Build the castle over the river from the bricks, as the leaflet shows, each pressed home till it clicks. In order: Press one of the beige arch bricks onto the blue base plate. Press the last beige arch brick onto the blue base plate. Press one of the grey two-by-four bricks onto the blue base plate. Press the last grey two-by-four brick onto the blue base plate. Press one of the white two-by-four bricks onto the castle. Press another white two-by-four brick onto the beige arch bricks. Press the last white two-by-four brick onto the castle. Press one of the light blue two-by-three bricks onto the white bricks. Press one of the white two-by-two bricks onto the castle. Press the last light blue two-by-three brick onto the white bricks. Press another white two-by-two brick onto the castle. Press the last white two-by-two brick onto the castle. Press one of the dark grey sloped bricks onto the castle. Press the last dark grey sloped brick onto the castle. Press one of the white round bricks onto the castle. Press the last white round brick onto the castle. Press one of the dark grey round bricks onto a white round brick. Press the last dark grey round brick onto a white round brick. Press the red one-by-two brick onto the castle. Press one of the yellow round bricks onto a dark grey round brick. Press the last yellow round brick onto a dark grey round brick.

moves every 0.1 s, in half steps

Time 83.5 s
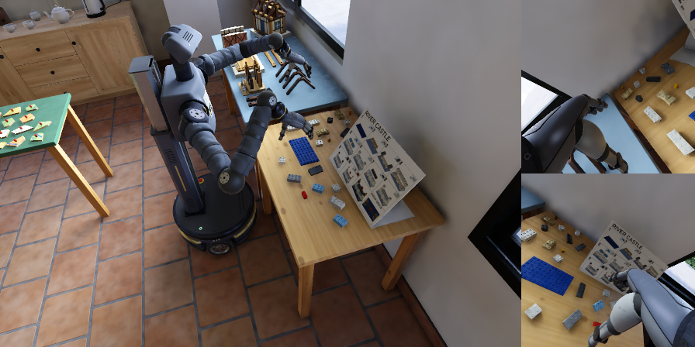C547 R518706488500600500599500513096t515488623i521606624m504606625r487607622l472604602e458701427 L531707604500600500401500487096t515512623i521394624m504394625r487393622l472396602e465692662

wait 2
Li501500500r500511501l500502501
Li502500500m501500500r500542494l502524507
Li502500500m502500500r502563467l506554496
Lr503550448l507561468
Lr502523457l505538455
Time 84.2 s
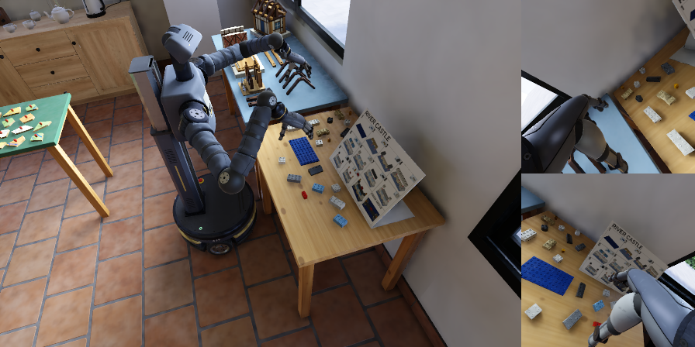C547 R518706488500600500599500513096t515488623i521606624m504606625r487607622l472604602e458701427 L531707604500600500401500487096t515512623i523394624m506394625r489457590l477451597e465692662

Ll501510466
Ll500499484
Lr500500498
R500496500 L500496500r500499496l501500496
R500490500e500490500 L500490500r500500498e500490500
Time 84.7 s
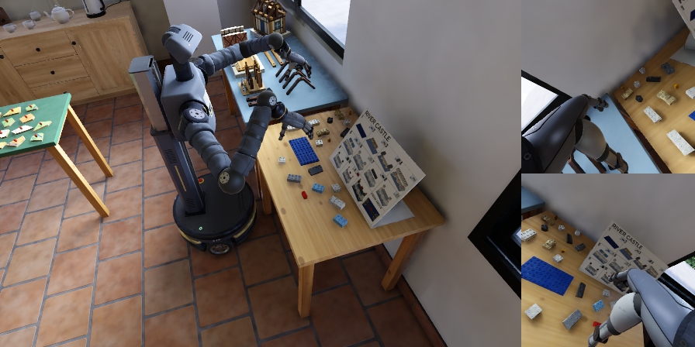C547 R518705488500600500599500513096t515488623i521606624m504606625r487607622l472604602e458701428 L531707604500600500401500487096t515512623i523394624m506394625r490460569l479461561e465691662

R500480500e499480498 L500480500r500500498e500480500
R498470501e500470500 L498470501r500500499e500470500
R498462501e500464500 L498462501e500464500
R500454500e501458502 L500454500e500456500
R500448500e504454502 L500448500e502452499
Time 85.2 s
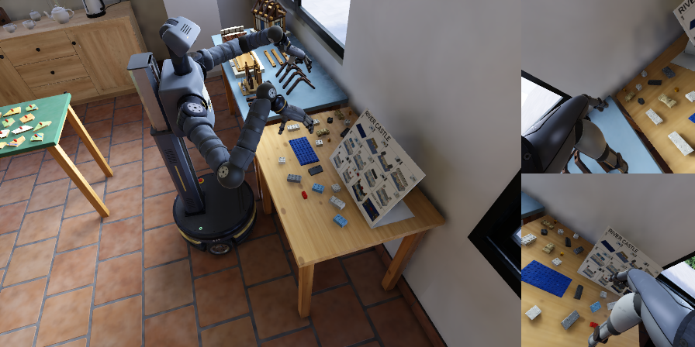C547 R518698488500600500599500513096t515488623i521606624m504606625r487607622l472604602e458692428 L531699605500600500401500487096t515512623i523394624m506394625r490460567l479461559e465683662

R500450500e503454501 L500450500e502452499
R500456500e503458501 L500456500e502458499
R500464500e500466500 L500466500e500466500
R500464500e500464500 L500464500e500464500
R498466501e497464499 L499466498e500464500
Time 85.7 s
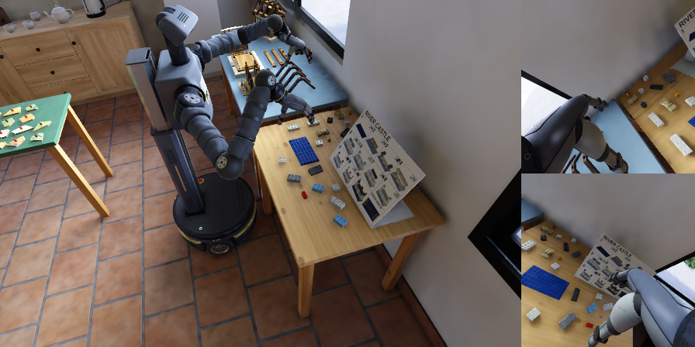C547 R519685488500600500599500513096t515488623i521606624m504606625r487607622l472604602e459681428 L531686604500600500401500487096t515512623i523394624m506394625r490460567l479461559e465672662

R498458501e500460500 L498460501e500460500
R500458500e500458500 L498458501e500458500
R500460500e499460498 L500460500e500460500
R500464500e500464500 L500464500e500462500
R500462500e500464500 L500462500e500462500
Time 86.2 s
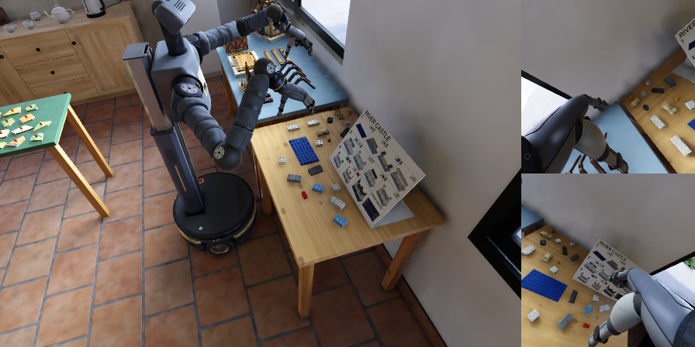C547 R518674488500600500599500513096t515488623i521606624m504606625r487607622l472604602e459671428 L531676604500600500401500487096t515512623i523394624m506394625r490460567l479461559e465661662

R500460500e500460500 L500458500e500460500
R498460501e500460500 L500460500e500462500
R500462500e499462498 L500462500e500462500
R500464500e500464500 L500466500e500466500
R500466500e500466500 L500466500e500466500
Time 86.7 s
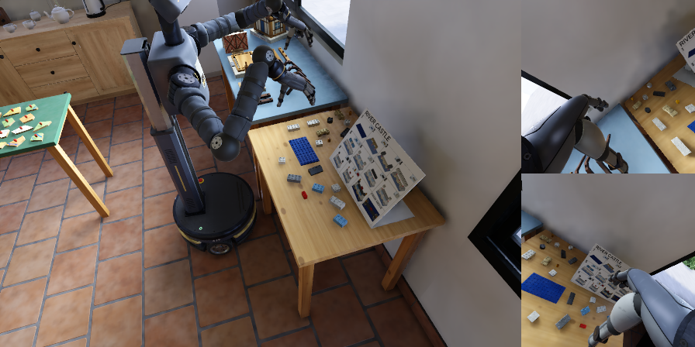C547 R518664488500600500599500513096t515488623i521606624m504606625r487607622l472604602e459660428 L531665605500600500401500487096t515512623i523394624m506394625r490460567l479461559e465651662

R500468500e497466499 L500466500e500466500
R500460500e500460500 L498460501e500460500
R498458501e500460500 L497460499e500460500
R498460501e499460498 L498460501e500460500
R500464500e499464498 L500464500e500464500
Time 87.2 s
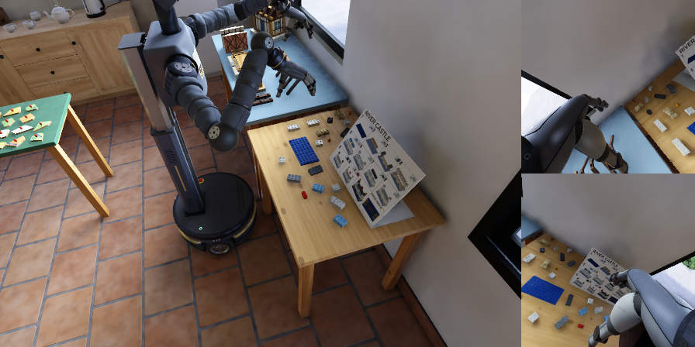C547 R518655488500600500599500513096t515488623i521606624m504606625r487607622l472604602e459650428 L531656604500600500401500487096t515512623i523394624m506394625r490460567l479461559e465640662

R502466499e500466500 L500466500e500466500
R500468500e498468501 L500468500e500466500
R500472500e493464497 L500472500e498466501
R498480501e492470495 L500480500e498474501
hold
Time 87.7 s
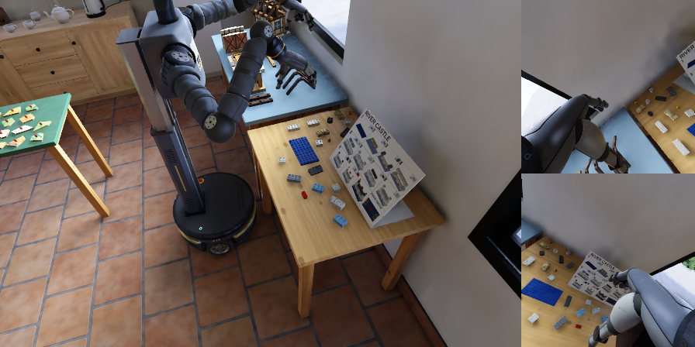C547 R518646488500600500599500513096t515488623i521606624m504606625r487607622l472604602e458641427 L531647604500600500401500487096t515512623i523394624m506394625r490460567l479461559e465632662

hold
hold
hold
hold
hold
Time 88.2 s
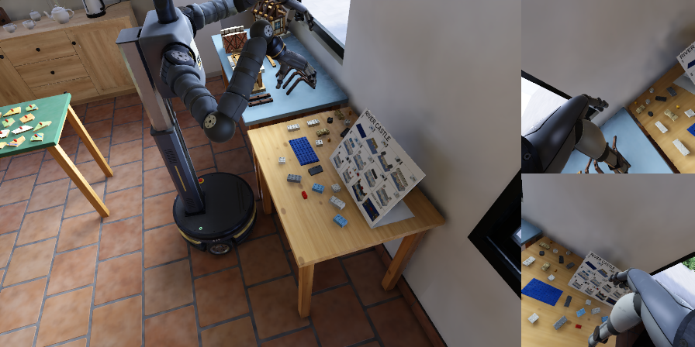C547 R519646488500600500599500513096t515488623i521606624m504606625r487607622l472604602e458641427 L531647604500600500401500487096t515512623i523394624m506394625r490460567l479461559e465632662

B500500498
B500500493
B500500486
B500500479
R500500496 B500500473
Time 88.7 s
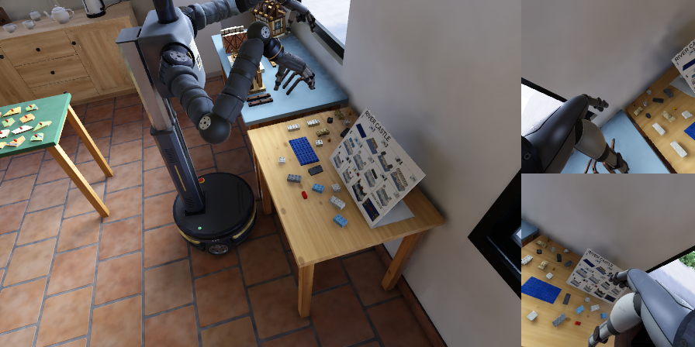C547 R516646484500600500600500509096t515488623i521606624m504606625r487607622l472604602e454641425 L533647600500600500400500490096t515512623i523394624m506394625r490460567l479461559e469632660

B500500468
L499498498 B500500462
B500500457
R497498499 B500500452
L501500497 B500500447
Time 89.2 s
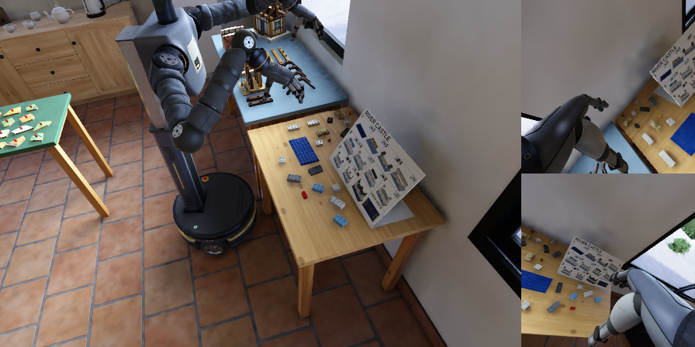C547 R505646466500600500600500495096t515488623i521606624m504606625r487607622l472604602e434641417 L539647578500600500400500505096t515512623i523394624m506394625r490460567l479461559e484632647

B500500441
R499500498 B500500437
B500500433
B500500430
B500500426
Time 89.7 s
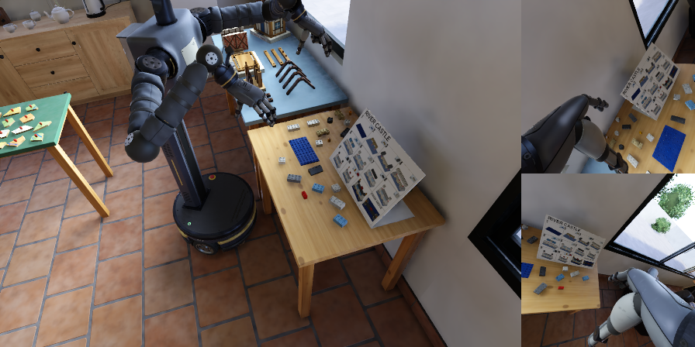C547 R484646444500600500596500473096t515488623i521606624m504606625r487607622l472604602e400641411 L541647546500600500403500526096t515512623i523394624m506394625r490460567l479461559e504632622

B500500423
L499498498 B500500420
B500500419
B500500417
B500500415
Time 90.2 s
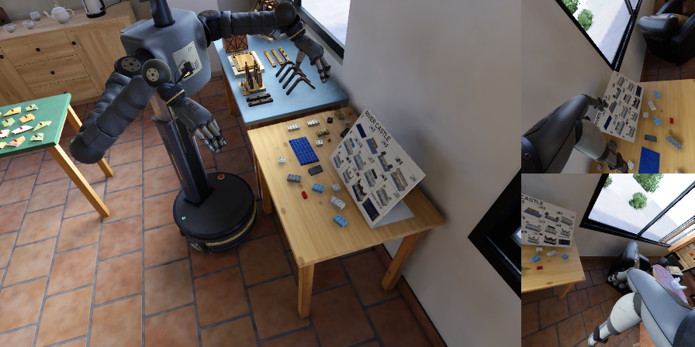C547 R448646421500600500584500447096t515488623i521606624m504606625r487607622l472604602e358641415 L533647502500600500415500553096t515512623i523394624m506394625r490460567l479461559e520632585

R498498501 B500500414
B500500414
B500500414
B500500414
B500500415
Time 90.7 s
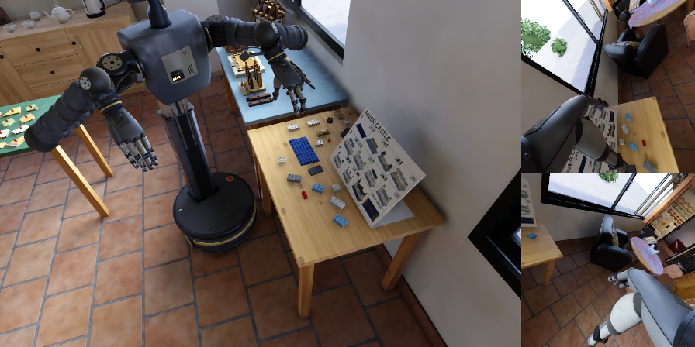C547 R399646410500600500561500420096t515488623i521606624m504606625r487607622l472604602e316641432 L507647456500600500439500579096t515512623i523394624m506394625r490460567l479461559e524632542

B500500417
B500500419
B500500421
B500500423
B500500427
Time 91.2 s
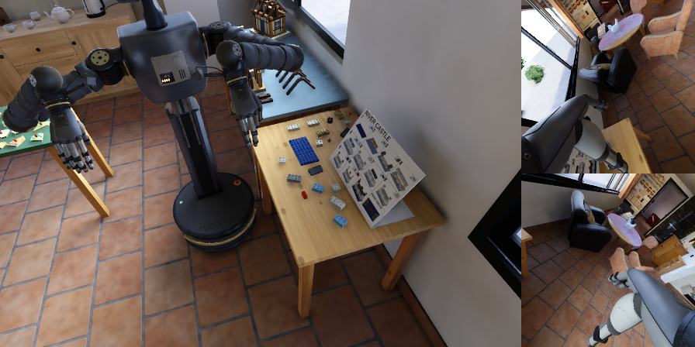C547 R361646413500600500537500407096t515488623i521606624m504606625r487607622l472604602e284641460 L476647428500600500463500593096t515512623i523394624m506394625r490460567l479461559e515632503

B500500430
B500500434
B500500439
R503500501 L501500502 B500500444
B500500448
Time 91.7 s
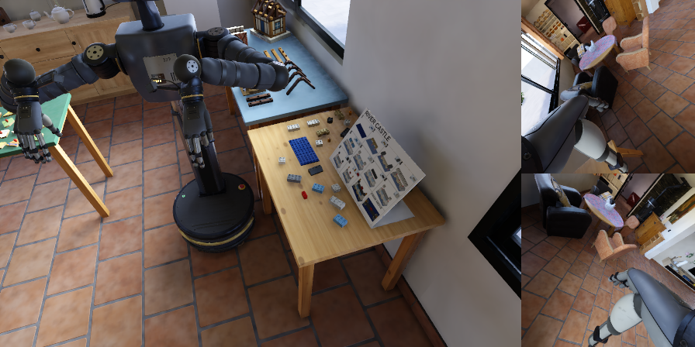C547 R325646426500600500510500401096t515488623i521606624m504606625r487607622l472604602e266641489 L440647410500600500489500599096t515512623i523394624m506394625r490460567l479461559e500632475

L504500502 B500500453
B500500459
B500500464
B500500470
B500500476
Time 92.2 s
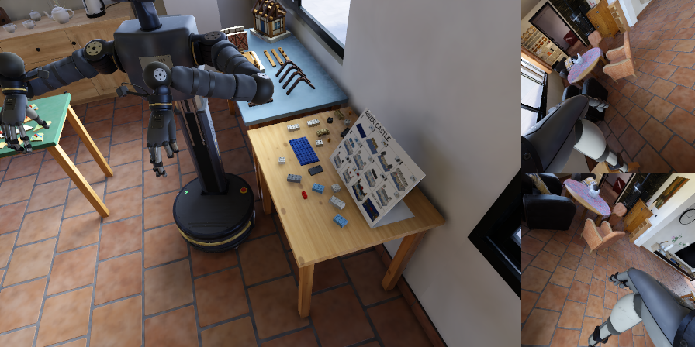C547 R307646438500600500495500400096t515488623i521606624m504606625r487607622l472604602e258641508 L419647404500600500504500600096t515512623i523394624m506394625r490460567l479461559e488632459

R502500499 B500500482
R503500498 L504500500 B500500488
B500500494
B502500502
B507500513
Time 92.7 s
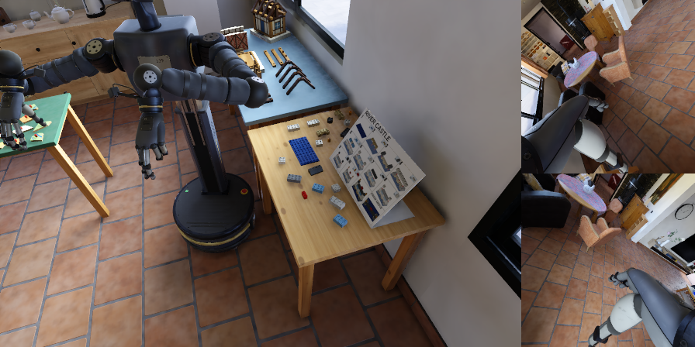C547 R303646441500600500492500400096t515488623i521606624m504606625r487607622l472604602e256641512 L414647403500600500508500600096t515512623i523394624m506394625r490460567l479461559e484632456

B513500525
R503500493 B519501536
R505502492 L506504494 B525501546
B530501555
B534502562
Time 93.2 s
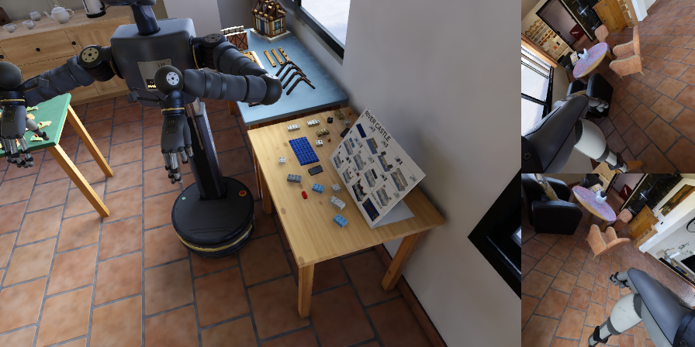C547 R317646421500600500504500400096t515488623i521606624m504606625r487607622l472604602e263641482 L431647398500600500496500600096t515512623i523394624m506394625r490460567l479461559e497632459

R503500498 B537502570
B540503574
L504500500 B542503576
B543503578
B543503578
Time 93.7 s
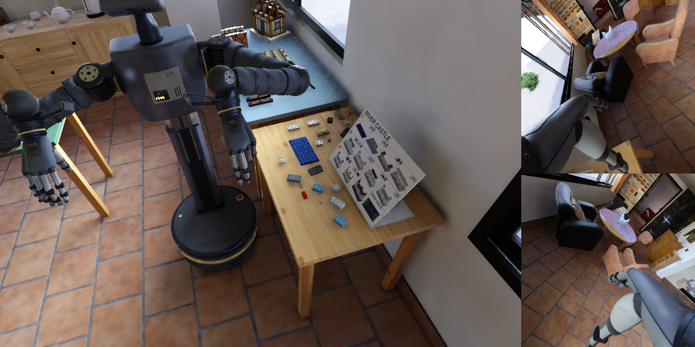C547 R361646381500600500533500406096t515488623i521606624m504606625r487607622l472604602e289641428 L477647393500600500466500594096t515512623i523394624m506394625r490460567l479461559e520632470

B542503578
B541503574
B538503569
R499498503 B534502562
B530502553
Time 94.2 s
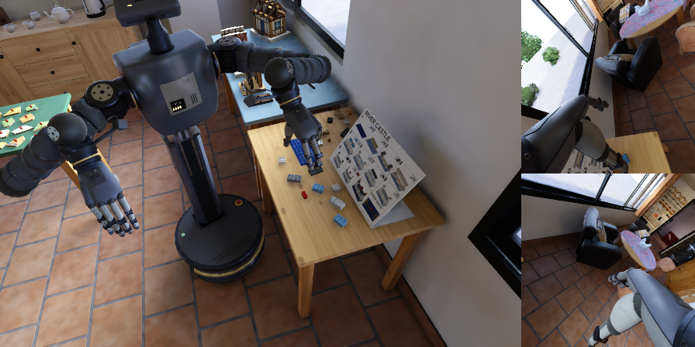C547 R405646359500600500556500417096t515488623i521606624m504606625r487607622l472604602e327641383 L515647400500600500444500583096t515512623i523394624m506394625r490460567l479461559e538632487

L495498503 B525502545
R495498503 B520501536
R495498503 L496498500 B514501524
B508501513
R494500501 L494496499
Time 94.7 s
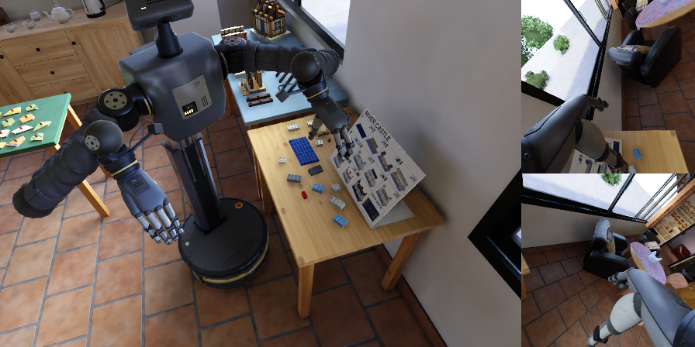C547 R432646352500600500567500426096t515488623i521606624m504606625r487607622l472604602e347641367 L535647407500600500433500574096t515512623i523394624m506394625r490460567l479461559e544632495

R492498503 L494496501
hold
hold
hold
hold
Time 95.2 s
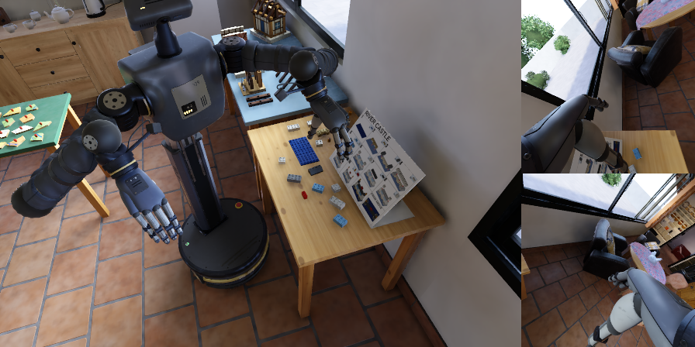C547 R431646352500600500567500426096t515488623i521606624m504606625r487607622l472604602e347641367 L534647407500600500433500574096t515512623i523394624m506394625r490460567l479461559e544632494

hold
hold
L501484506500498500500t500497501i501506501m500503500 B500500500
L508472516500494500500t500489501i501515501m500512500
L525462544500482500500t500488501i500514501m500512500
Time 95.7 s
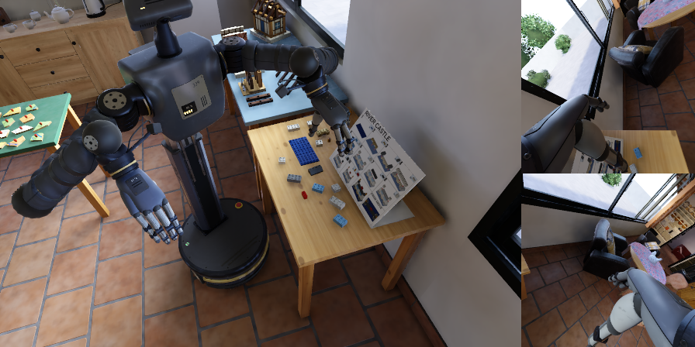C547 R431646352500600500567500426096t515488623i521606624m504606625r487607622l472604602e347641367 L535644408500600500431500573093t515508624i524402626m506398625r490460567l479461559e544630495

L540462572500470500500t500488500i500511500m500512500e512478549
L552468595500460500500t500489500i500509500m500512500e515460580
L560480609500456500500t500494500i500504500m500511500e511452597
L563490614500454500500t500494500i500504500m500505500e504458606
L562498615501452502500t500496500r500499499e498476595
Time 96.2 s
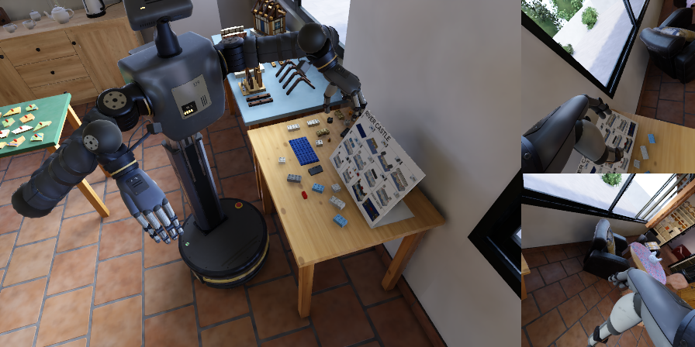C547 R431646352500600500567500426096t515488623i521606624m504606625r487607622l472604602e347641367 L549637433500600499410501544063t515493624i524415626m506416625r490460567l479461559e547621516

L560508611503452501500t500485499i499507499m500505499r500500498l500500499e493486591
L556520609502452499500t500497500i500501500m500502500r500500499l500500501e489496585
L550534608500452500500t500501500l500500501e486510584
L545546606500452500500m500498500l500500501
L541562604503452501500
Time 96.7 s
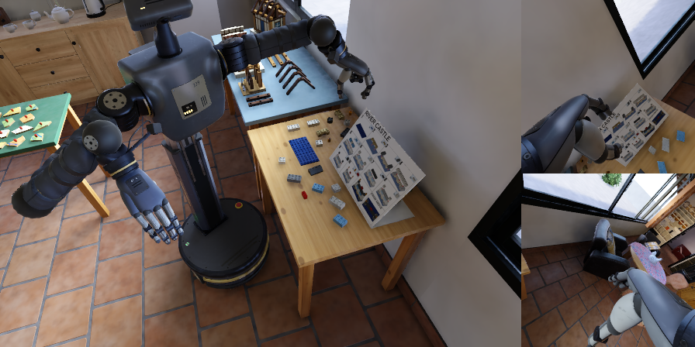C547 R431646352500600500567500426096t515488623i521606624m504606625r487607622l472604602e347641367 L563644463500600499400500500055t515488624i524418626m506418625r490460566l479461560e544622540

L536574600503452501500
L528584595500454500500
L522592588500456500500
L516598582502458499500
L511602575502460499500
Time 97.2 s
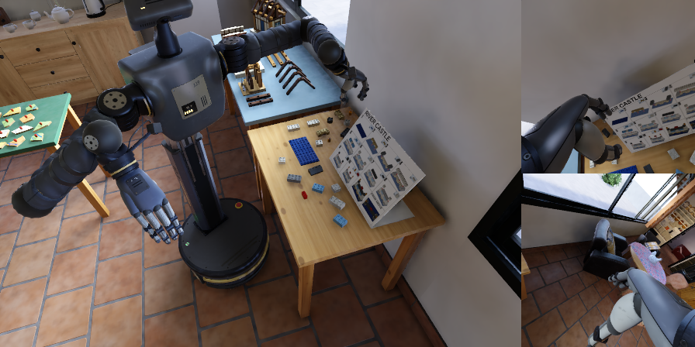C547 R431646352500600500567500426096t515488623i521606624m504606625r487607622l472604602e347641367 L570665486500600499408499462057t515489624i524418626m506417625r490460566l479461560e537629558

L508602570500462500500
L507602569500464500500
L505602572500462500500
L502602576500460500500
L499602578500458500500
